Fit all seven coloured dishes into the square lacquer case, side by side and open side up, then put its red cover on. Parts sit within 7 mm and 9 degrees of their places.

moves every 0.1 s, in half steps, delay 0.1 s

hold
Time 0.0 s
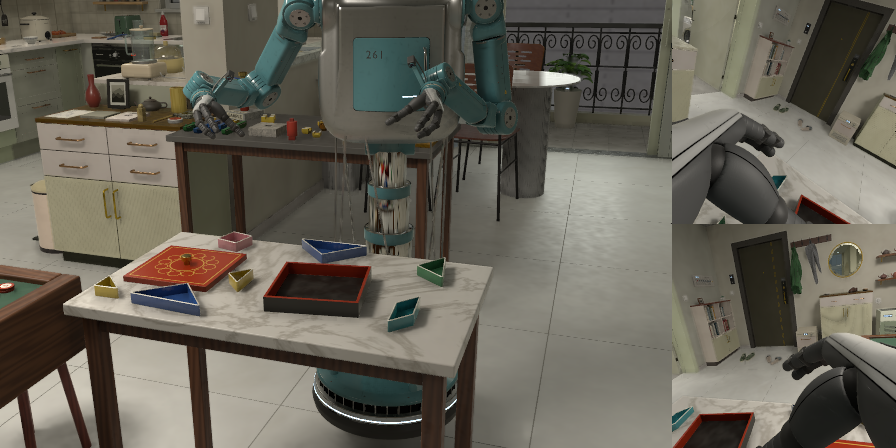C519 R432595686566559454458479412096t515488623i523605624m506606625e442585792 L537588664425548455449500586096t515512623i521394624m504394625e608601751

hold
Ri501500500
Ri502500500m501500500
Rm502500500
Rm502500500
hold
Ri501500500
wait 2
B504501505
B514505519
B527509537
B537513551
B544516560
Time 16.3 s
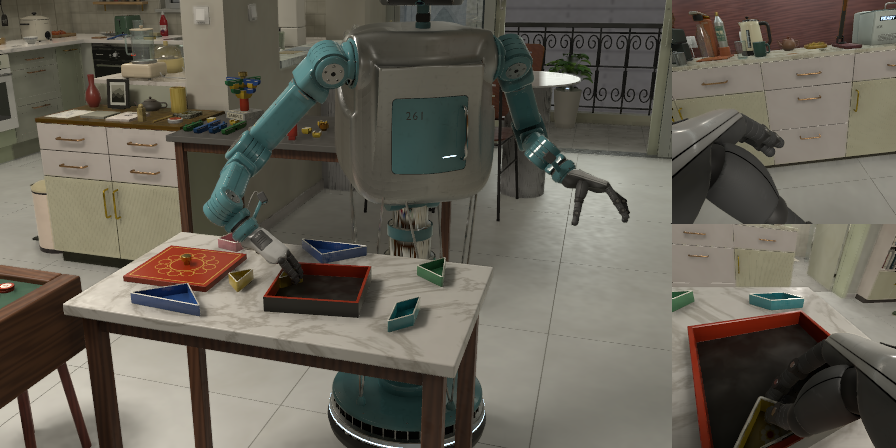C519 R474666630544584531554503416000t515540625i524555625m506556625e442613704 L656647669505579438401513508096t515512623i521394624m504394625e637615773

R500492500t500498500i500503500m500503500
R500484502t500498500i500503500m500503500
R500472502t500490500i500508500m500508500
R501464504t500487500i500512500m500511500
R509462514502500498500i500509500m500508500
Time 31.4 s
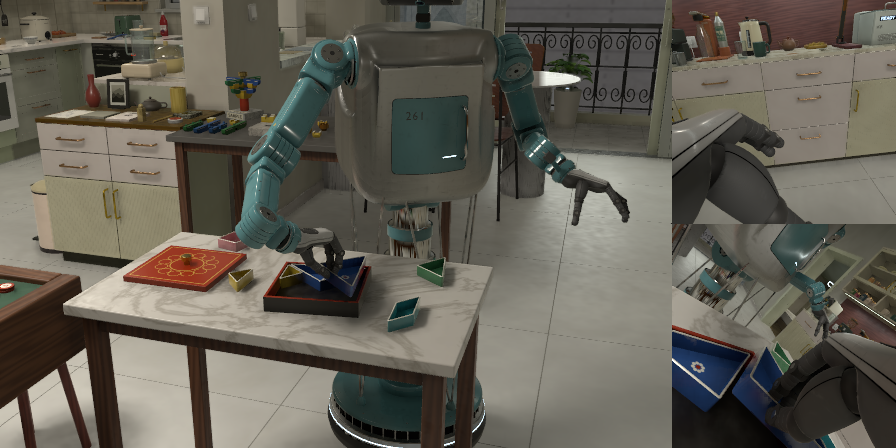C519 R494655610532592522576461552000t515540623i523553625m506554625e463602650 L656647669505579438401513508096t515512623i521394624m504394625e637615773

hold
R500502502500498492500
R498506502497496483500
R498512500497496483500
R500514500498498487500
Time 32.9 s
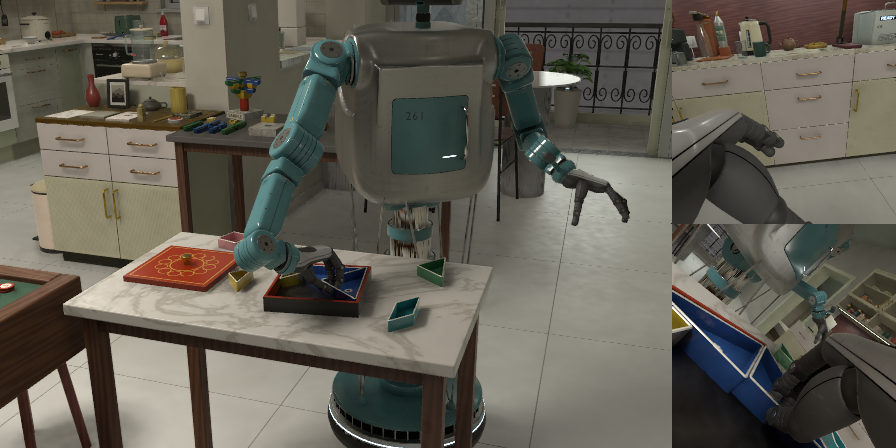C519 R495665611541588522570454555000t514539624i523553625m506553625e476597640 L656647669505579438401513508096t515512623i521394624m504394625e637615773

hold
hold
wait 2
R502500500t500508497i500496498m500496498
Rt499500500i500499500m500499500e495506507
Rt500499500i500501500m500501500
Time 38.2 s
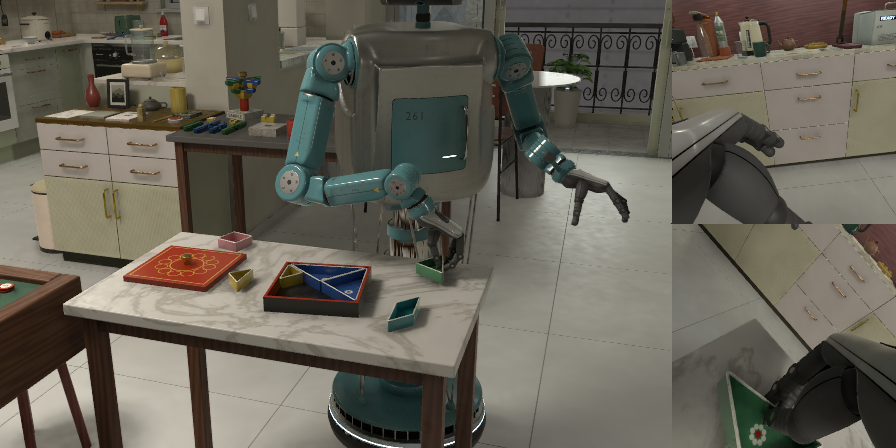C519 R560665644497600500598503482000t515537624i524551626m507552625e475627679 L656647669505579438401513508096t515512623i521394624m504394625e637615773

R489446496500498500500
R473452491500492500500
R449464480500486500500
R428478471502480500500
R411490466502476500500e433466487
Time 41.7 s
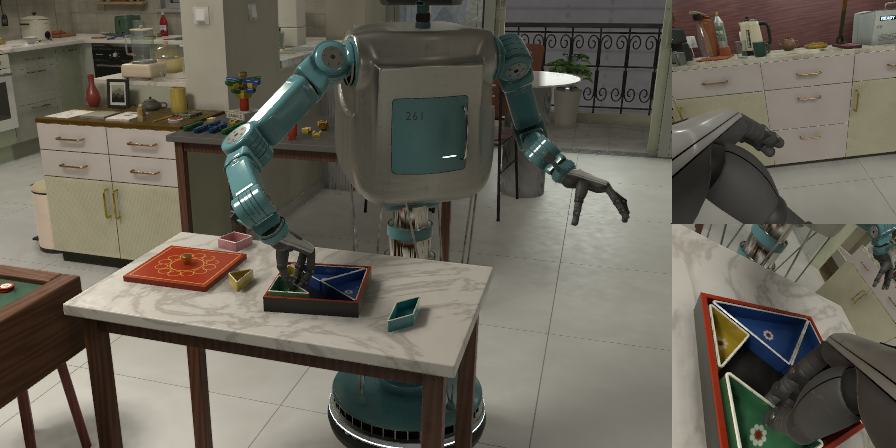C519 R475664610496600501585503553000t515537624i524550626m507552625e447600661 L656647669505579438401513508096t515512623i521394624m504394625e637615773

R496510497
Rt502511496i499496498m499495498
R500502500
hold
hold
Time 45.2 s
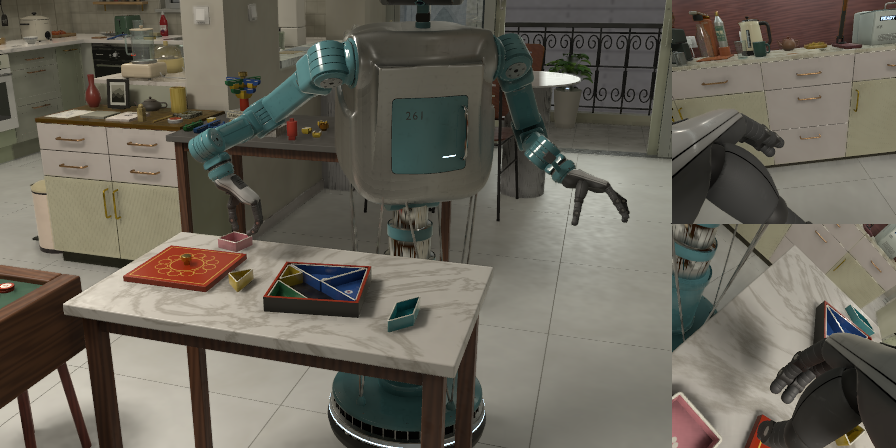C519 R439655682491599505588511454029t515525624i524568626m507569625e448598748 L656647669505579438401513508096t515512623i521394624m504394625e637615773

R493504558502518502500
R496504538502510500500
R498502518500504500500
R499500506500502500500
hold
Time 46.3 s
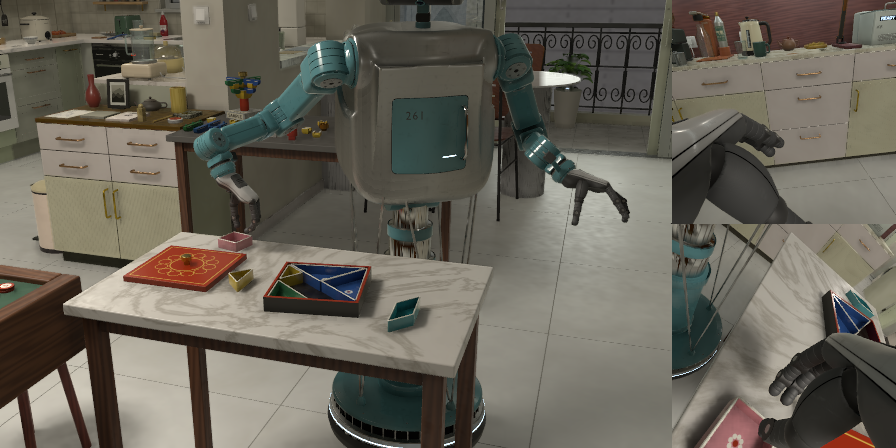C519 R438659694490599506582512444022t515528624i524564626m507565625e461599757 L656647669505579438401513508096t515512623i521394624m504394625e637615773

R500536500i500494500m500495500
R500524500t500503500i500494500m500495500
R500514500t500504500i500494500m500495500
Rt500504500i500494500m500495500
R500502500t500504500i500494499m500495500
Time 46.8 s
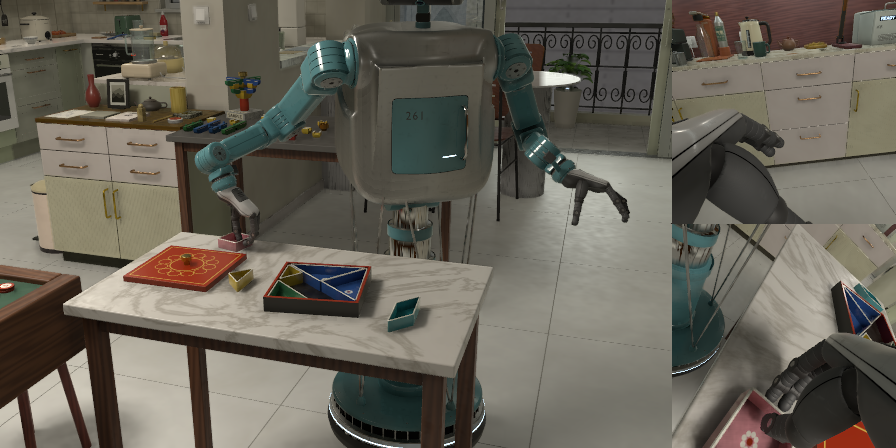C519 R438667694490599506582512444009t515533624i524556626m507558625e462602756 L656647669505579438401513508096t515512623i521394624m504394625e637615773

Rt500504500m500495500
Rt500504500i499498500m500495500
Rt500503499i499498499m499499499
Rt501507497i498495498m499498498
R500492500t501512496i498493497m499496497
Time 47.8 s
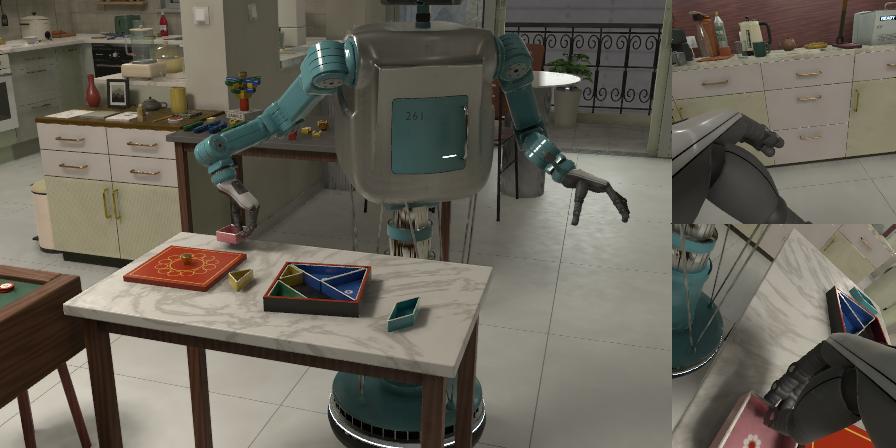C519 R438660693490599506582512444000t515537624i524551626m506552625e461599757 L656647669505579438401513508096t515512623i521394624m504394625e637615773

R526464452500506500500
R536478432500508500500e485526471
R545492417500512500500e484536458
R549498408500512500500e482542447
R552500404500512500500
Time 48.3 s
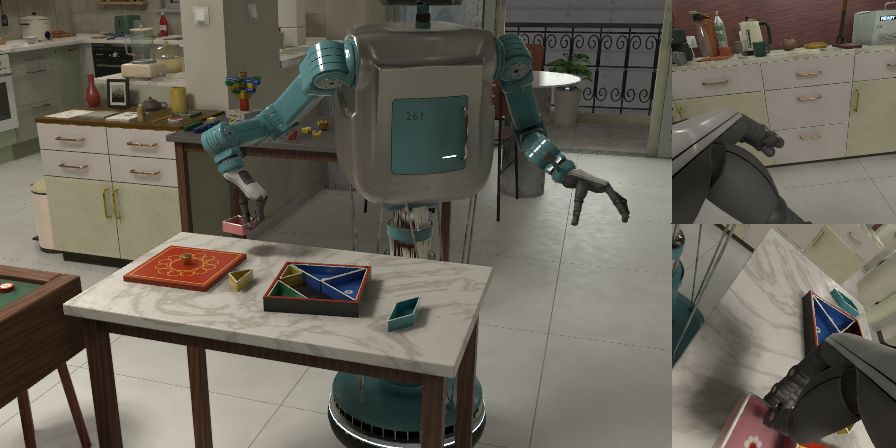C519 R446652680490599507578512439000t515537624i524550626m507552625e457603752 L656647669505579438401513508096t515512623i521394624m504394625e637615773

R552500404500512498500
R551498406498514500500
R551498406498514500500
R552500404498512500500e495540415
R552502404500512500500e500540410
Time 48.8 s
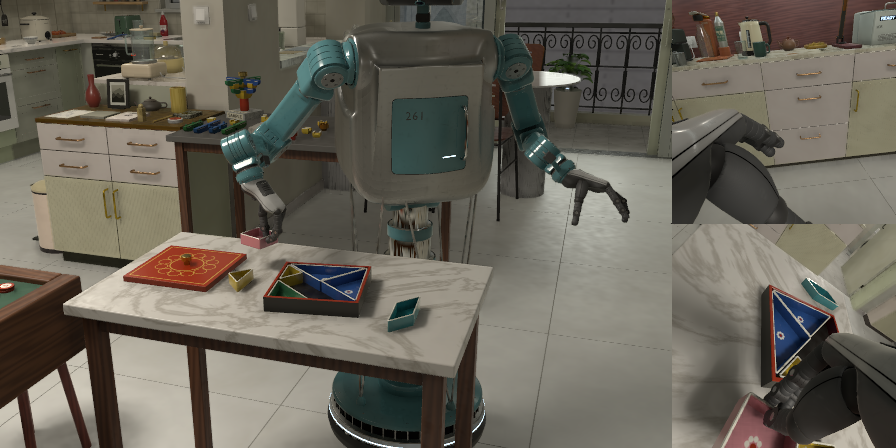C519 R459652654491599509571512430000t515537624i524550626m507552625e452613734 L656647669505579438401513508096t515512623i521394624m504394625e637615773

R551504406500512500500e504534409
R551506406498512500500e510530410
R551508408498512500500e518526412
R548512412498512500500
R542512425498510500500
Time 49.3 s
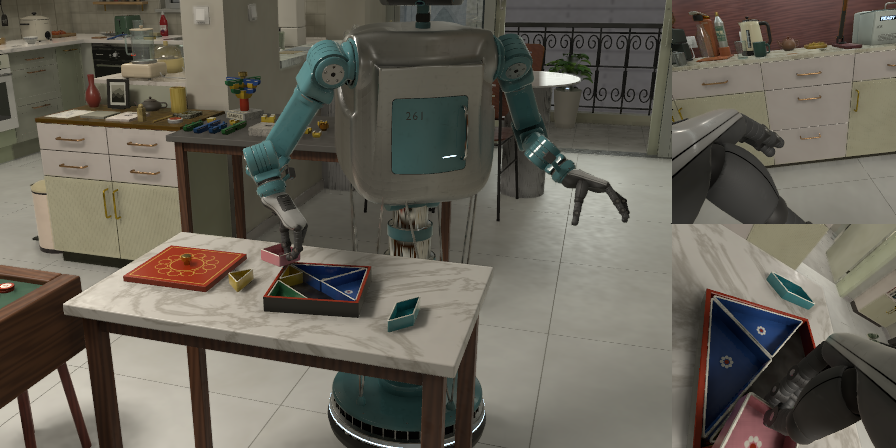C519 R473654629492599510563512423000t515537624i524550626m507552625e454622709 L656647669505579438401513508096t515512623i521394624m504394625e637615773

R535510440500508500500
R522506460500506500500
R513504474498504500500
R506502489
hold
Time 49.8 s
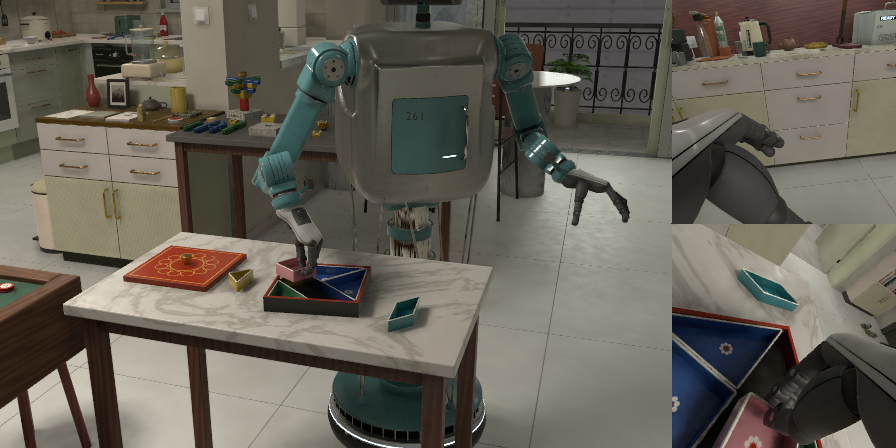C519 R481656615493599510557512419000t515537624i524550626m507552625e459625696 L656647669505579438401513508096t515512623i521394624m504394625e637615773

hold
hold
hold
R500500498500510498500
R501502496501518496500
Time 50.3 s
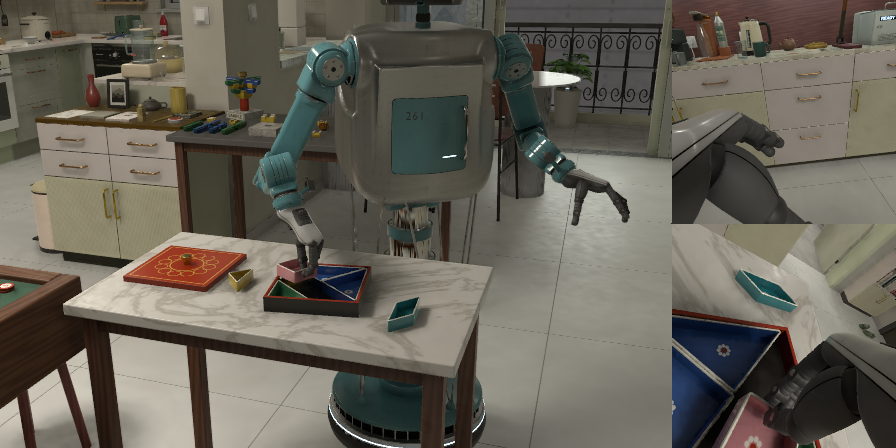C519 R482656614493599509556511418000t515537624i524550626m507552625e459625696 L656647669505579438401513508096t515512623i521394624m504394625e637615773

R502506498501516496500
R502510498501512496500
R500512500t501512496i499495498
R498516500
R500520500
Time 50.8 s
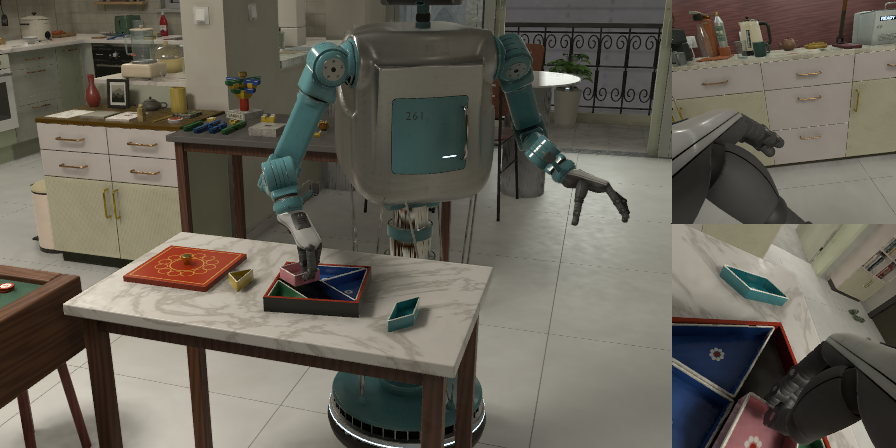C519 R482658614498599510547510413000t515537624i524550626m507552625e462626697 L656647669505579438401513508096t515512623i521394624m504394625e637615773

R500524502
R500524502
R500522502
R500516500
R500510500
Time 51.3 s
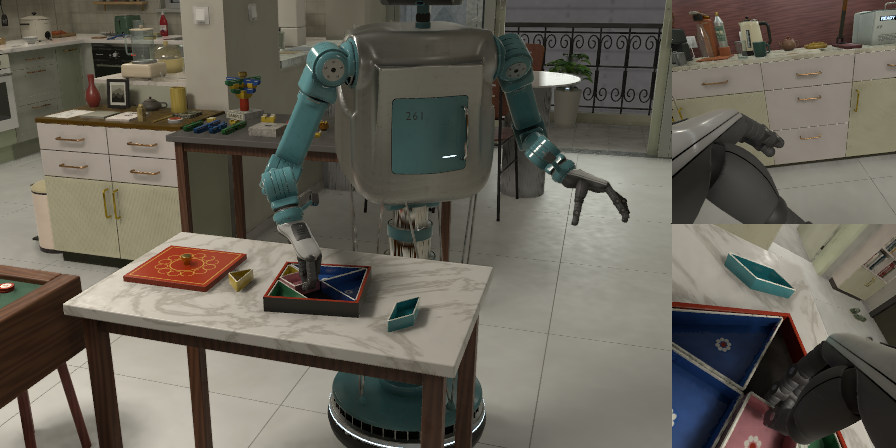C519 R482664614498599511547510413000t515537624i524550626m507552625e463627699 L656647669505579438401513508096t515512623i521394624m504394625e637615773

hold
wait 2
R500500500t500506498i499497499m500498499
R500502500t500501500i500499500m500499500
Rt500499500i500501500m500501500
R500498500t500498500i500503500m500502500
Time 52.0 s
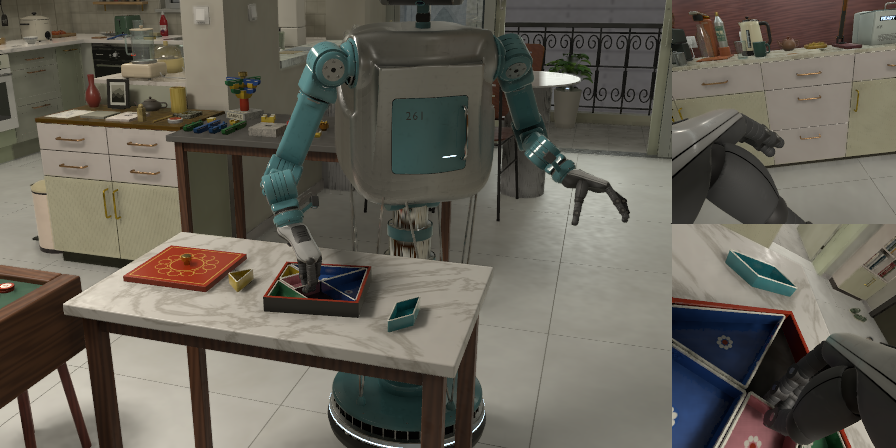C519 R482666614498599510547510413000t515537624i525550626m507552625e463627699 L656647669505579438401513508096t515512623i521394624m504394625e637615773

R500492502t500498500i500503500m500503500
R500484500t500498500i501505501m500503500
R498474500t501492500i501515500m500510500
R498462502t501486499i500524498m500513500e498498491
R491460506500494500500t501490500i500517499
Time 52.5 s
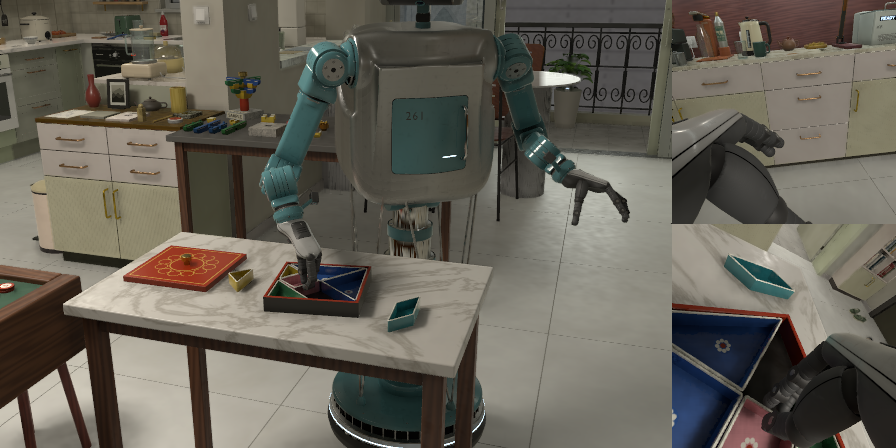C519 R482662614498599510547510413008t515532624i524553626m507557625e462626698 L656647669505579438401513508096t515512623i521394624m504394625e637615773

R484464511500488500500t500496500i500509499
R468476518498482498500t500502500
R456486526496474497500i500499500
R449492531496470497500
R447496532496468497500
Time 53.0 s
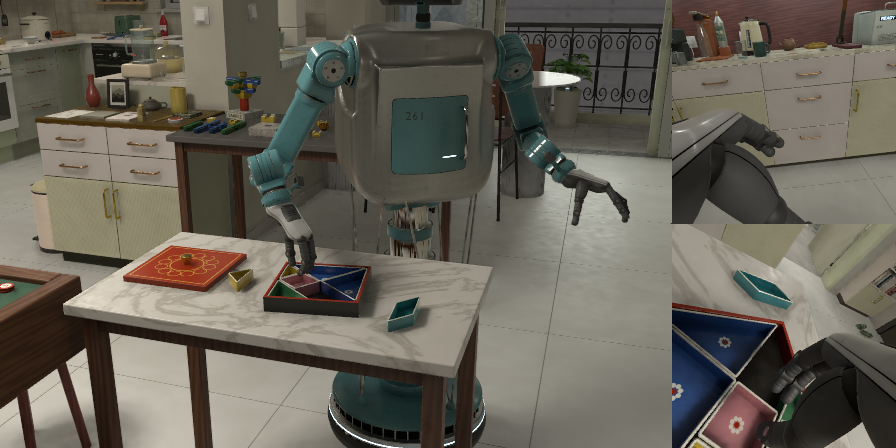C519 R475654618497600509559509419029t515524624i524569625m507568625e456623700 L656647669505579438401513508096t515512623i521394624m504394625e637615773

R445500532497466495500
R445502532496466497500
R445502532496466497500
R444502534496466497500
R445504532496468497500e480482508
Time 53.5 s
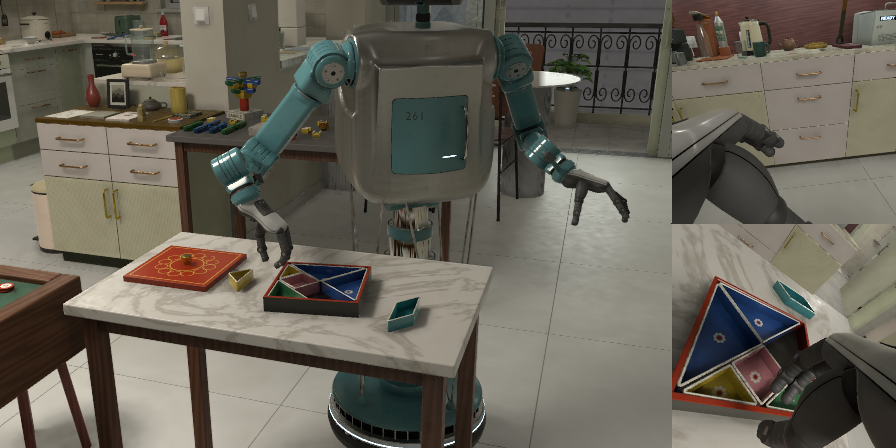C519 R461654626498600504581504441028t515525624i524569625m507568625e446617705 L656647669505579438401513508096t515512623i521394624m504394625e637615773

R447504530496470497500
R454504525496474497500
R463504521498478500500
R475502513498484500500
R486502509500490500500
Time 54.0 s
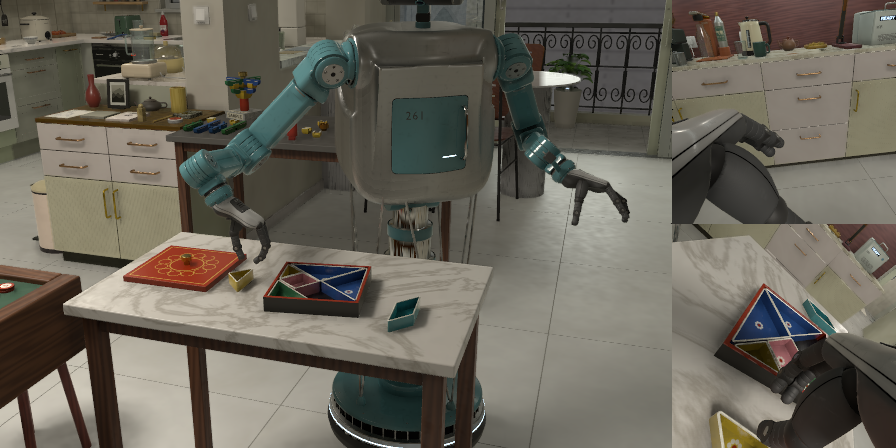C519 R448655633500600500593500464028t515525624i524569625m507568625e441612707 L656647669505579438401513508096t515512623i521394624m504394625e637615773

hold
hold
hold
R500508500t500504500i500496500m500495500
R498518500
R500532500i500496500m500495500
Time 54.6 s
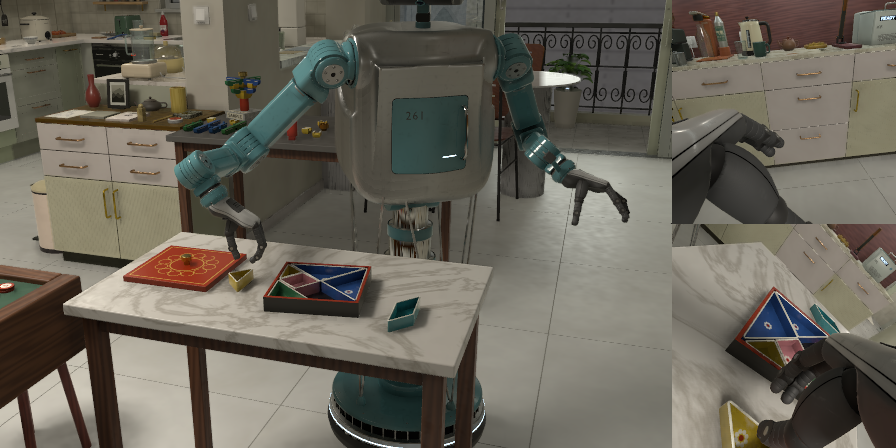C519 R446656635500600500595500468027t515526624i524568625m507567625e440611706 L656647669505579438401513508096t515512623i521394624m504394625e637615773

R500542500t500503500i500496500m500495500
R500542500t500503500i500496500m500495500
R500536500t500503500i500496500m500495500
R500524500t499503500i500496500m500495500
R500514500t499503500i500496500m500495500
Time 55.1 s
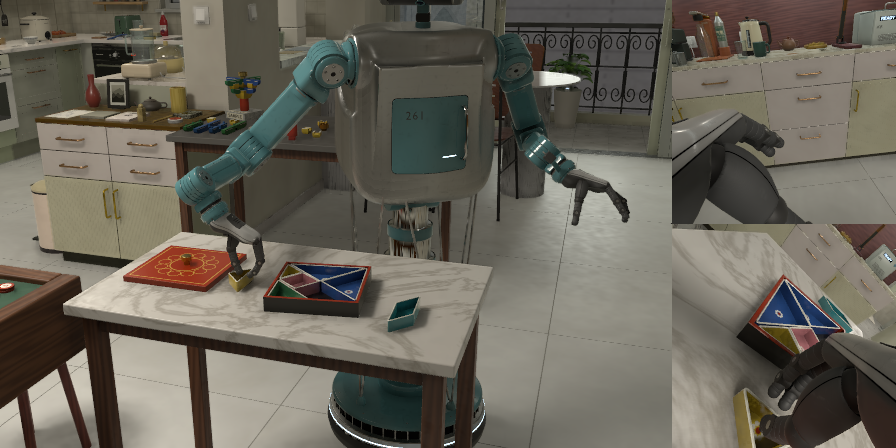C519 R446665635501600500595500468015t516531624i524562625m507559625e442613706 L656647669505579438401513508096t515512623i521394624m504394625e637615773

R500506500t500503500i500496500m500495500
Rt500504500i500495500m500495500
Rt500504500i500495500m500496500
Rt500504500i500495500
Rt500500501i499495500
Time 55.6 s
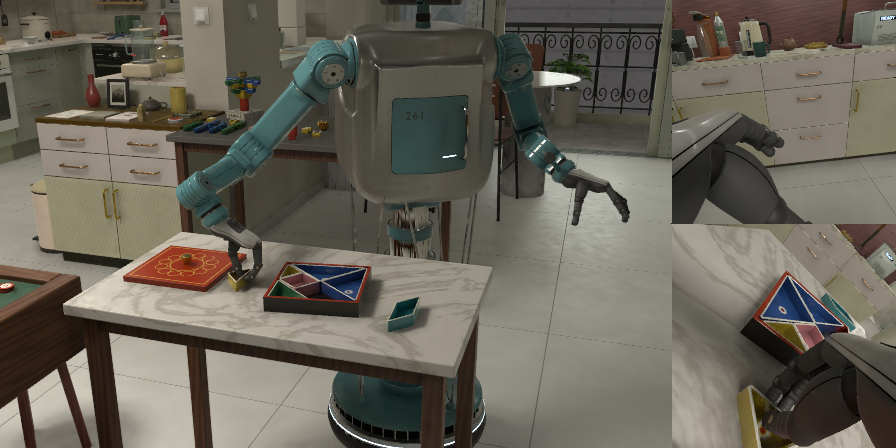C519 R446667635500600500595500468003t515535624i524555625m507552626e443614706 L656647669505579438401513508096t515512623i521394624m504394625e637615773

Rt500503499i499499499m499497498
R500492500t501507498i499499499m499495498
R500482500t501511496i499498498m499495497
R500464500t501509497
R502450498t501510497i499495499m500495498
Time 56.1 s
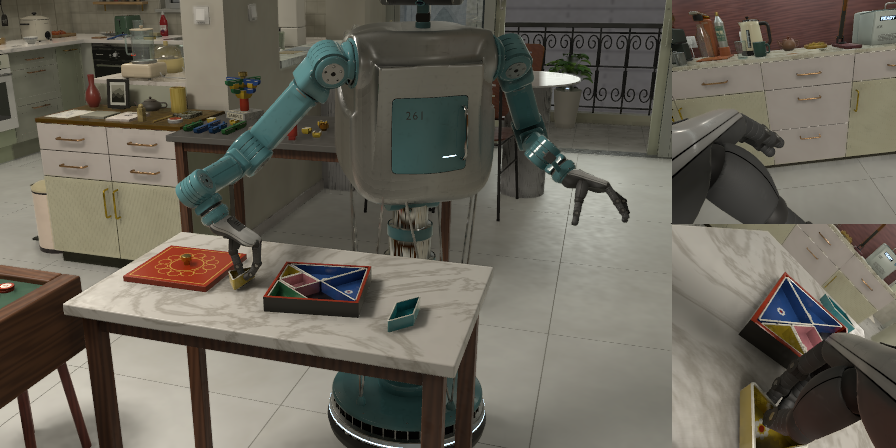C519 R446666635500600500595500468000t515537624i524553625m506550625e442613706 L656647669505579438401513508096t515512623i521394624m504394625e637615773

R505446497500504500500t500509497
R509452494500510500500
R519464487500520500500i499496498
R528478481500528500500
R535490476500534500500
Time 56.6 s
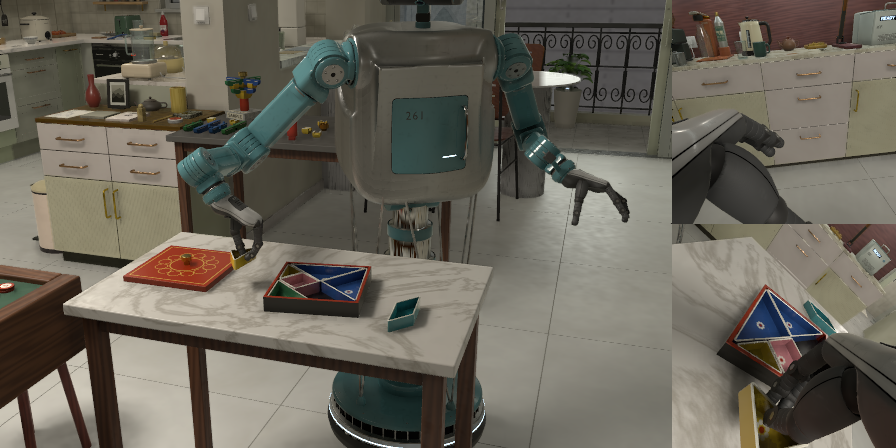C519 R448653633500600500592500460000t515537624i523552625m507550626e441612707 L656647669505579438401513508096t515512623i521394624m504394625e637615773

R540498475500538498500
R540500473498538500500
R540500473498538500500e536528505
R540500473500538500500e538530502
R540500473500540500500
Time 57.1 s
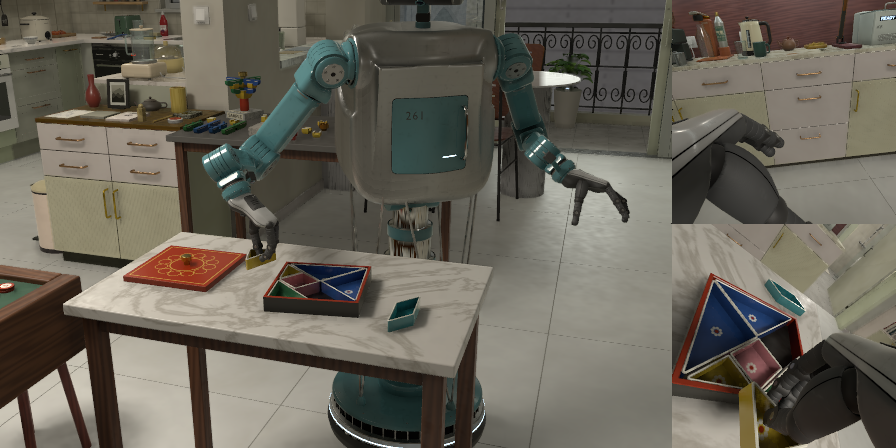C519 R458652627500600500574500432000t515537624i523552625m507550626e448618709 L656647669505579438401513508096t515512623i521394624m504394625e637615773

R540500475500538500500
R540500475498538500500
R538500475500538500500
R540500473500540500500
R540500473500540500500
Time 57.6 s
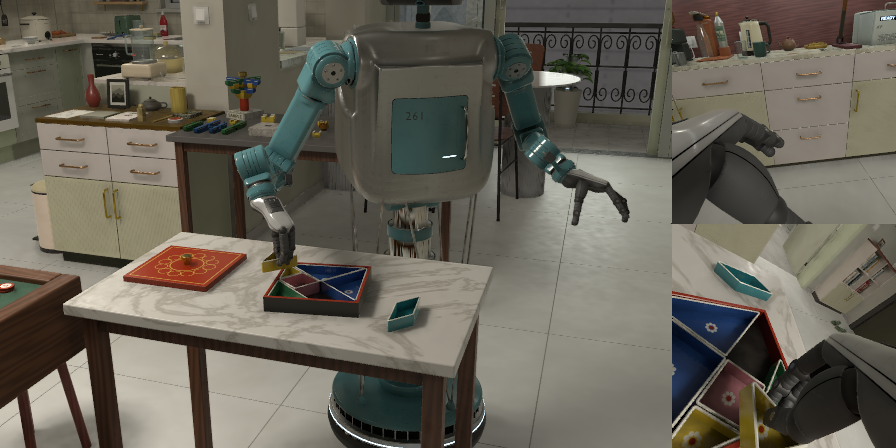C519 R469652620500600500545500411000t515537624i523552625m507550626e458624708 L656647669505579438401513508096t515512623i521394624m504394625e637615773

R540500473498538500500
R540502475500538500500
R540508475500538500500i500497499m499494497
R538512475500538500500e556516483
R537514477500536500500e540510484
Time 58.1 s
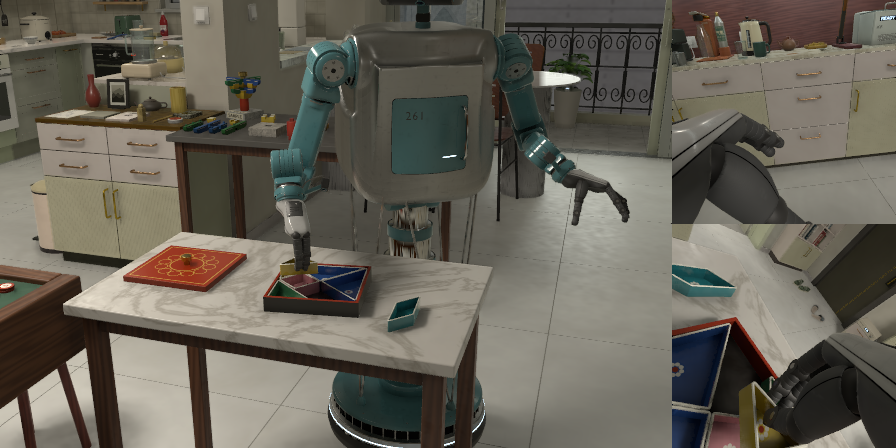C519 R479653613500600500511500401000t515537624i524552625m507550626e473631704 L656647669505579438401513508096t515512623i521394624m504394625e637615773

R533510480500530502500e520504484
R526510483500524502500e507502485
R516508489500518500500e500500488
R509504494500510500500e497500493
R505500497500504500500e496498497
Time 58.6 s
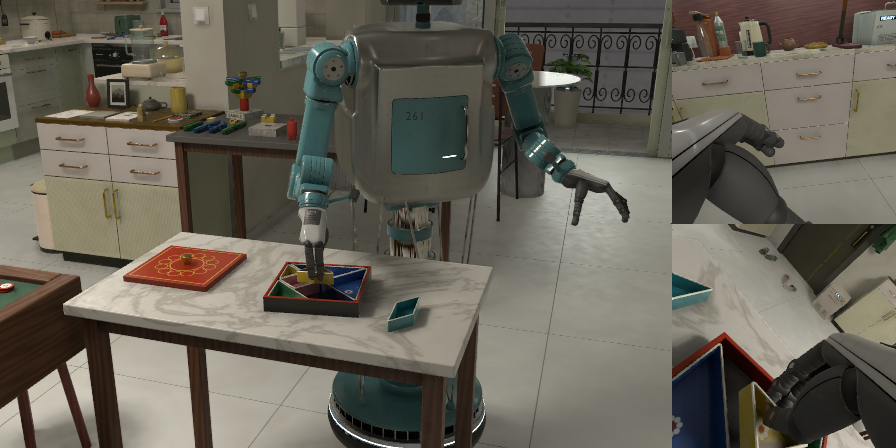C519 R487656608500600500485500401000t515537624i524553625m507550625e478632699 L656647669505579438401513508096t515512623i521394624m504394625e637615773

hold
hold
hold
R498502498500490502500
R500504498499482506500
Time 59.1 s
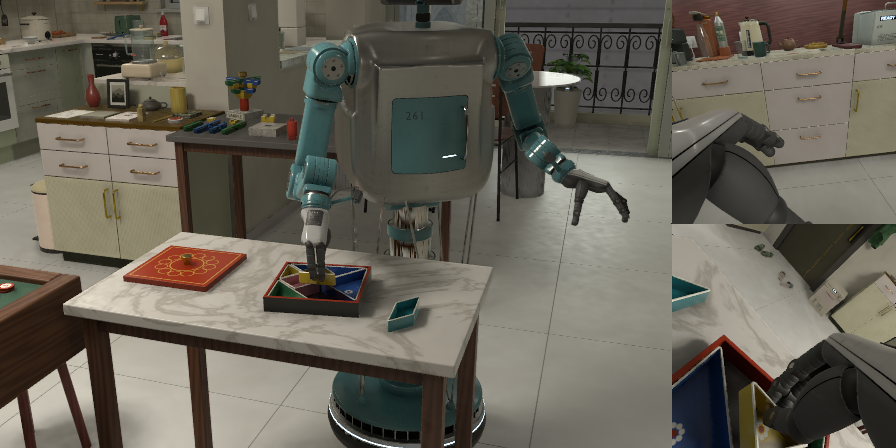C519 R488656607500600500484500401000t515537624i524553625m507550625e478632699 L656647669505579438401513508096t515512623i521394624m504394625e637615773

R500508498499484506500
R500510498499488504500
R500512500
R500516500
R502520502
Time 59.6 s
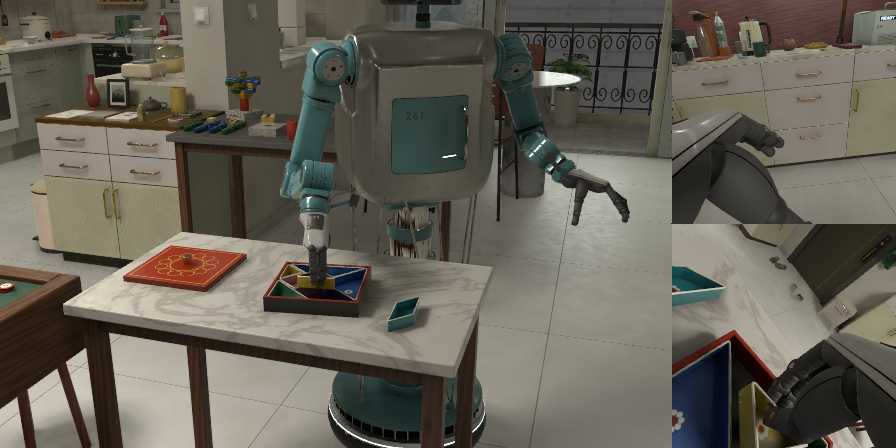C519 R488659607496600499494498400000t515537624i524553625m507550625e474631699 L656647669505579438401513508096t515512623i521394624m504394625e637615773

R502524502
R501524504
R499522504
R499516504
R500510502
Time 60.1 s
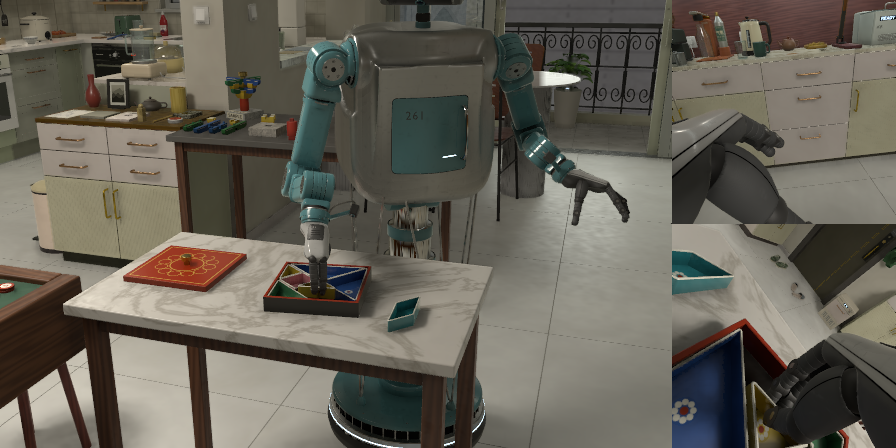C519 R488665608496600499494499400000t515537624i524553625m507550625e475631702 L656647669505579438401513508096t515512623i521394624m504394625e637615773

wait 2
R500500500
hold
Rt499507498i499499500m499495498
R500502500t500502499m500498499
Rt500499500i500501500m500501500
Rt500499500
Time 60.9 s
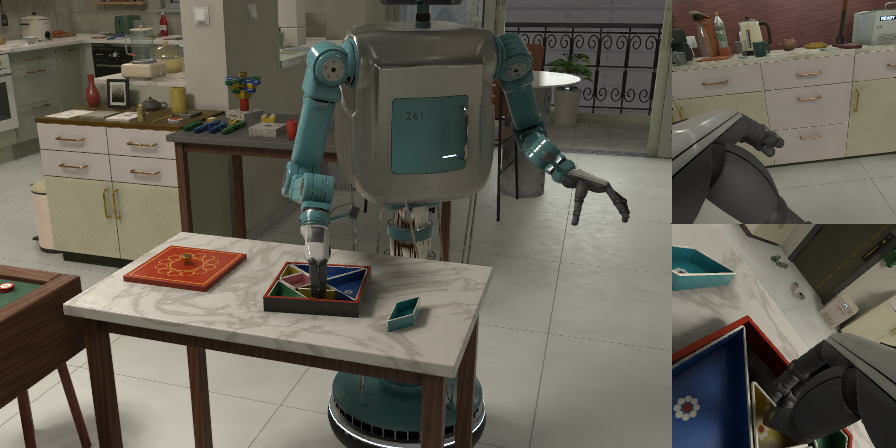C519 R488666608496600499494498400000t515537624i524553625m507550626e475631702 L656647669505579438401513508096t515512623i521394624m504394625e637615773

R500498500t500498500i501502500m500502500
R500492500t500498500i500503500m500503500
R500482500t500494500i500507500m500508500
R500470500t500489500i500512500m500515500
R504458499500498500500i500512500m499514500
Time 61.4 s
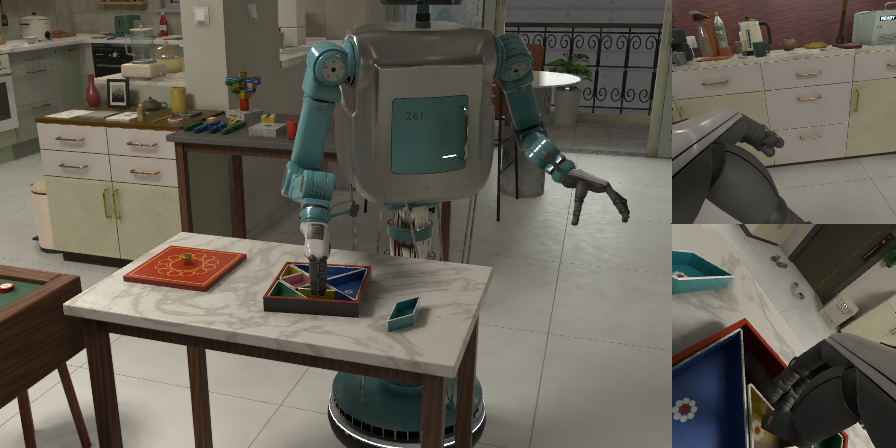C519 R488663608496600499494498400010t515532624i524558625m507556626e475631702 L656647669505579438401513508096t515512623i521394624m504394625e637615773

R514456491502494500500t500495500
R526460481502490500500
R545470466504482499500
R564482456506476499500
R576492448506472499500
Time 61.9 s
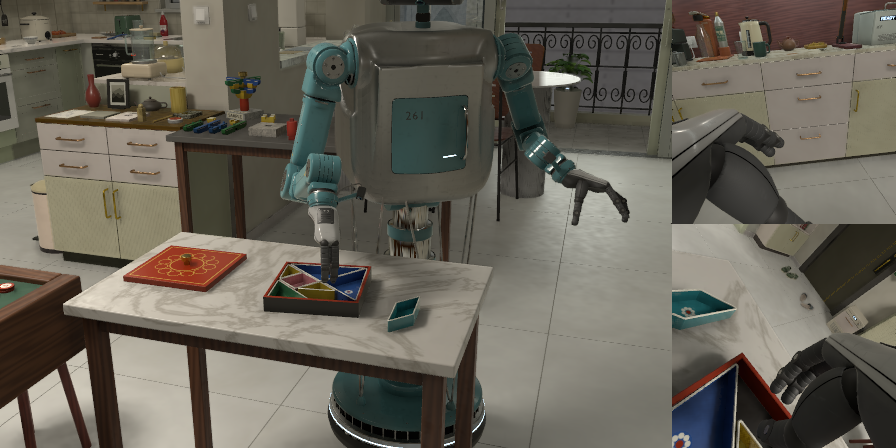C519 R495653603496600501505501400028t515525624i524568625m506568626e475630693 L656647669505579438401513508096t515512623i521394624m504394625e637615773

R580498445506470499500
R581500443506470499500
R583502443506470499500
R582502445506470499500
R578504448506470499500
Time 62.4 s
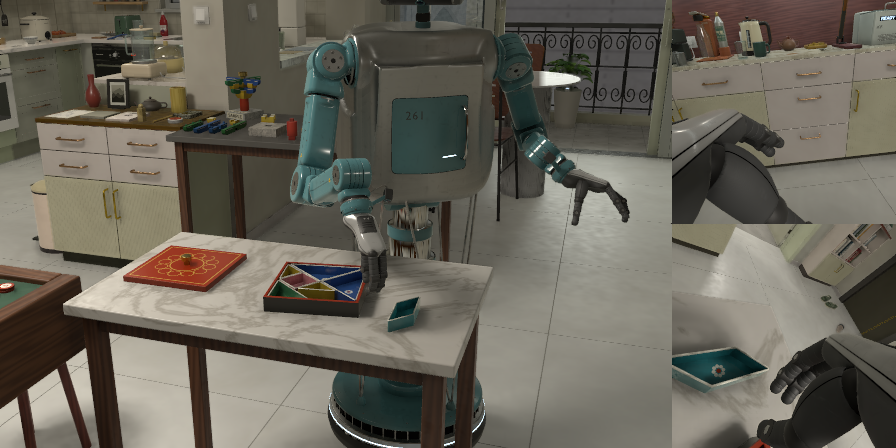C519 R517653588495600506531507405028t515525624i524568625m506568626e483626673 L656647669505579438401513508096t515512623i521394624m504394625e637615773

R566504456505474497500e521468437
R552502464505480497500e510470449
R534502474502488498500e511478465
R521500486500492500500
R511500494
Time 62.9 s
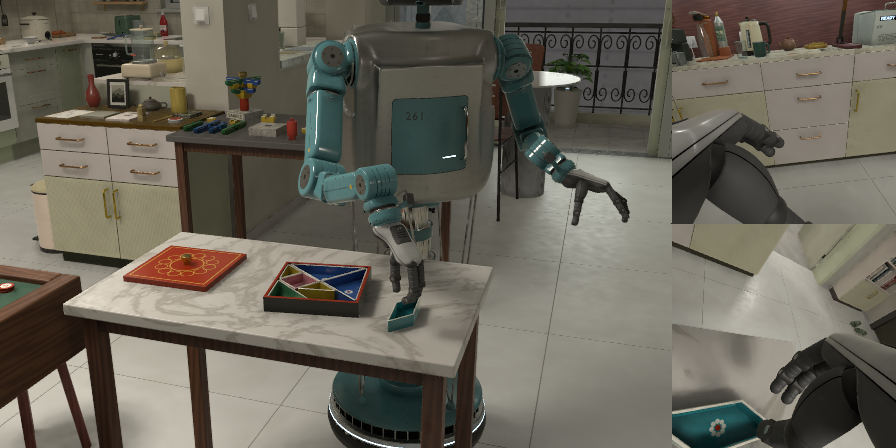C519 R531654579494599510548511413028t515525624i524568625m506568626e490619658 L656647669505579438401513508096t515512623i521394624m504394625e637615773

hold
hold
hold
R498508502t500503500i500498500m500496500
R498518500t500505500i500496500m500494500
R500532500t500505500i500496500
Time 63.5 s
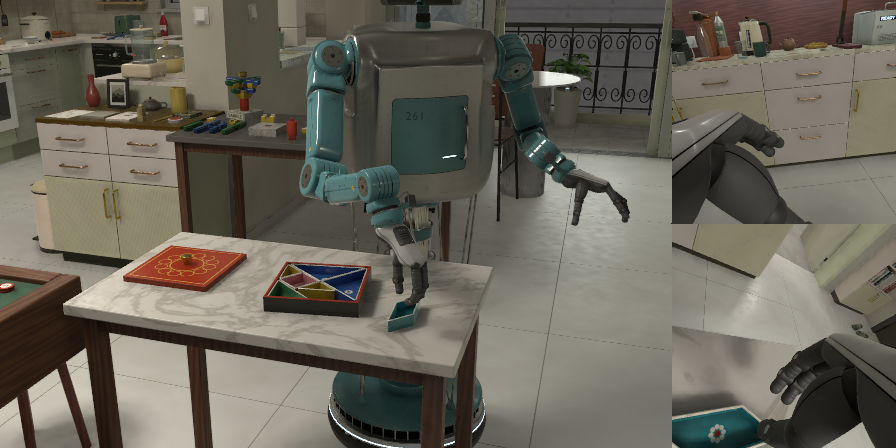C519 R532655578494599509549511414026t515526624i524568625m506567626e490618657 L656647669505579438401513508096t515512623i521394624m504394625e637615773

R502542500t500504500i500495500m500494499
R500542502t500504500i500495500m500494499e495502505
R500536502i500495500m500495500e491500502
R498524500t500504500i500495500m500495500e496502501
R500516500t499504500i500495500m500496500
